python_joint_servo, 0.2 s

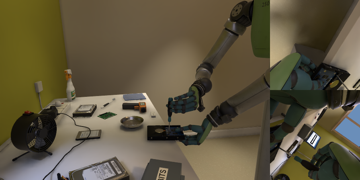R joints 21 25 -57 99 -38 -24 -18, 571 -2 135, 99 -8 -13, 7 100 -7, 13, tips 14 30 126, 21 58 124, 4 58 123, -12 66 122, -27 70 109. L joints 63 15 -126 87 -9 -52 -80, 527 -25 4, 84 -54 -6, -4 -18 98, 10, tips 16 -30 126, 22 -57 124, 5 -54 121, -12 -53 120, -28 -62 109. Camera 878 607 373, -25 -94 -24, -96 27 -4
right.servo_j([0.369, 0.429, -1.004, 1.726, -0.658, -0.417, -0.318])
right.gripper.move(0.013)
right.move_thumb(0.014, 0.030, 0.126)
right.move_index(0.021, 0.058, 0.124)
right.move_middle(0.004, 0.058, 0.123)
right.move_ring(-0.012, 0.066, 0.122)
right.move_little(-0.027, 0.070, 0.109)
left.servo_j([1.094, 0.257, -2.194, 1.527, -0.150, -0.900, -1.397])
left.gripper.move(0.010)
left.move_thumb(0.016, -0.030, 0.126)
left.move_index(0.022, -0.057, 0.124)
left.move_middle(0.005, -0.054, 0.121)
left.move_ring(-0.012, -0.053, 0.120)
left.move_little(-0.028, -0.062, 0.109)

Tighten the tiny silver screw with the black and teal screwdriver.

right.servo_j([0.437, 0.513, -1.051, 1.712, -0.582, -0.251, -0.307])
right.gripper.move(0.000)
right.move_thumb(0.017, 0.059, 0.115)
right.move_index(0.020, 0.046, 0.120)
right.move_middle(0.005, 0.047, 0.118)
right.move_ring(-0.012, 0.065, 0.122)
left.servo_j([1.092, 0.255, -2.195, 1.522, -0.148, -0.900, -1.398])
left.gripper.move(0.000)
left.move_thumb(0.016, -0.052, 0.119)
left.move_index(0.021, -0.049, 0.121)
left.move_middle(0.005, -0.048, 0.118)
left.move_little(-0.027, -0.063, 0.109)
